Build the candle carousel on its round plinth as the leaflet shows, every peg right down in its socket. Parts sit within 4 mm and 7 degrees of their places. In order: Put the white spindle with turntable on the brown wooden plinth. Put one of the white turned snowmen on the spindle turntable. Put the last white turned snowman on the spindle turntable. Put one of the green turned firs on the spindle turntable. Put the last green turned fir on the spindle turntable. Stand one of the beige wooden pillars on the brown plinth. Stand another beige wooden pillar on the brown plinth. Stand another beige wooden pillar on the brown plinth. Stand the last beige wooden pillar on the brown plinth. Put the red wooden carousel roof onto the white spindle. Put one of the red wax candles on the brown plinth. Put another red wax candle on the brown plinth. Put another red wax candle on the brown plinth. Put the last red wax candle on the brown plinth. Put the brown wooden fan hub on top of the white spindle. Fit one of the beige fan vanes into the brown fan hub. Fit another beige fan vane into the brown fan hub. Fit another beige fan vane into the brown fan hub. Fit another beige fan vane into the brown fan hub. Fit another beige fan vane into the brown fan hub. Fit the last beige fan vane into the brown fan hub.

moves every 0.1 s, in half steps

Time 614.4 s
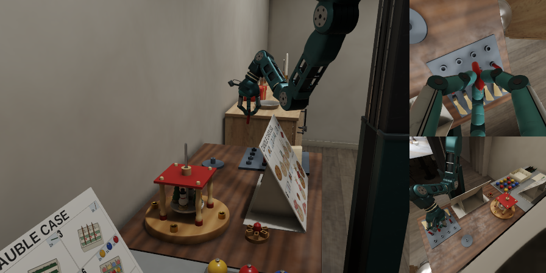C517 R547594651504595531590483540009t500489652i512507652m488507652e581568586

R417428486510498506500
R415432478508496506500
R414436468506496506500
R414438464504496508500
R414442456504496508500
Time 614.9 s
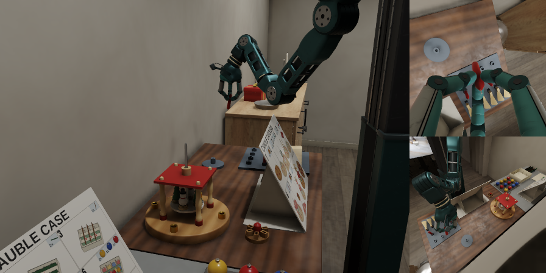C517 R527578646499593537590484541009t500489652i512507652m488507652e569562587

R416446450504494508500
R417450442502494508500
R421454436500494508500
R425458432500492508500
R426462427500492506500
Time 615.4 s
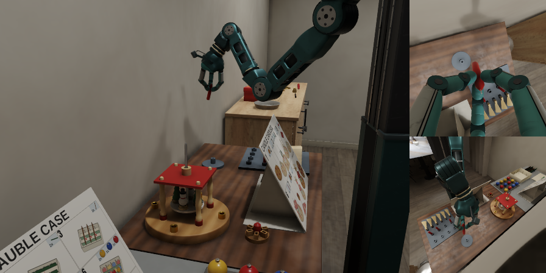C517 R506565631491592539589489545009t500489652i512507652m488507652e556558583

R432466427498492506500
R441472429498492506500
R453478436498494506500
R461484446498494504500
R474488461
